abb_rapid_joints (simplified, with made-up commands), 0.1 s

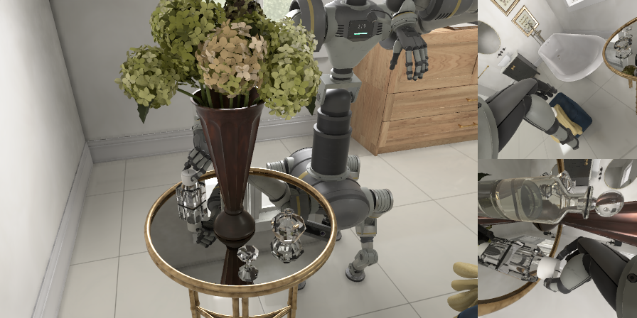R joints 12 41 27 90 39 -52 -64, 549 -617 941, 31 -67 -67, 91 42 0, 22, tips 13 16 104, 13 62 105, 6 38 53, -9 36 47, -18 35 43. L joints 116 24 -85 122 72 -97 96, 482 -19 1162, 0 0 -100, -100 0 0, 81, tips 13 10 103, 18 -89 104, 3 -90 105, -11 -90 102, -24 -88 86. Torso joints 254. Camera 1381 -594 1437, -87 12 -48, 15 99 -2
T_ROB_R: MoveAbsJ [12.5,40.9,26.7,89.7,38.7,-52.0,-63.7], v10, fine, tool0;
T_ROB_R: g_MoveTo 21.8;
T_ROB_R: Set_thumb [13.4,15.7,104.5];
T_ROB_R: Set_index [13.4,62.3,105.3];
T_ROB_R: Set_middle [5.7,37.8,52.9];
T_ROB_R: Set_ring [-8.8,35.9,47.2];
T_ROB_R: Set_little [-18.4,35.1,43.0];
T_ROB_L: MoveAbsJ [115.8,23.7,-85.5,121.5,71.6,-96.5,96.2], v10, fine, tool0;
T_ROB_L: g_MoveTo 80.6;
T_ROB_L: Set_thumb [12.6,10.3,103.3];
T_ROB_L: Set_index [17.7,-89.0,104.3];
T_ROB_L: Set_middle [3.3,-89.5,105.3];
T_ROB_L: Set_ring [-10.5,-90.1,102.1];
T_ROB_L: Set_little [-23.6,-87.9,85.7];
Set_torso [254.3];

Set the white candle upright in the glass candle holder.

T_ROB_R: MoveAbsJ [12.3,40.6,26.5,89.2,38.7,-51.3,-63.9], v30, fine, tool0;
T_ROB_R: g_MoveTo 6.7;
T_ROB_R: Set_thumb [15.7,40.7,97.5];
T_ROB_R: Set_index [15.7,37.6,97.4];
T_ROB_R: Set_middle [5.8,37.9,52.9];
T_ROB_R: Set_ring [-9.0,35.3,46.7];
T_ROB_R: Set_little [-18.0,34.6,43.0];
